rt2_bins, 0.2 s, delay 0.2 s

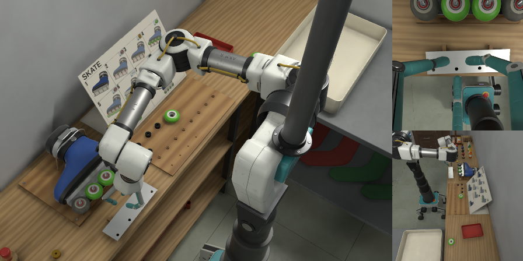R 380 148 122, 25 -1 -97, -49 -86 -12, 31, tips 0 -22 199, 19 11 200, -20 11 199. Base. Camera -177 689 1487, 30 -52 -80, -84 -55 4

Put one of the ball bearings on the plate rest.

0 137 134 127 129 139 128 209 128 128 128 128 128 128 128 128 128 128 128 128
